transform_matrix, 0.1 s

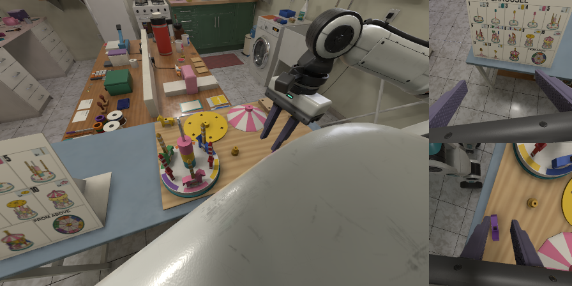R 245 -343 166, 1 12 -99, 99 -15 -1, 38. L 234 420 351, 64 0 -76, 0 -100 0, 128. Base. Head -37 52. Camera 130 -46 497, 49 -38 -78, -61 -80 0
right matrix: 0.150 0.989 0.012 0.245 0.982 -0.150 0.116 -0.343 0.116 -0.005 -0.993 0.166; gripper: 0.038
left matrix: 0.764 -0.004 0.645 0.234 -0.002 -1.000 -0.004 0.420 0.645 0.002 -0.764 0.351; gripper: 0.128
base: 0.000 0.000 0.000
head: -0.651 0.901

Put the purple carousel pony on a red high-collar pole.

right matrix: -0.050 0.999 -0.008 0.234 0.992 0.050 0.119 -0.377 0.120 -0.002 -0.993 0.129
left matrix: 0.764 -0.003 0.645 0.234 -0.002 -1.000 -0.002 0.420 0.645 0.000 -0.764 0.351
head: -0.649 0.901
